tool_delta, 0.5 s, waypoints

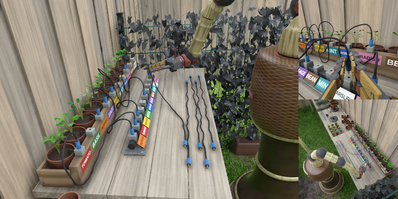R -26 472 1301, -91 6 -42, -42 -1 91, 12. Base. Camera 579, -3 45 89, 100 7 0

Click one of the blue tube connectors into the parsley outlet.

R496500502500500500488 B500500500
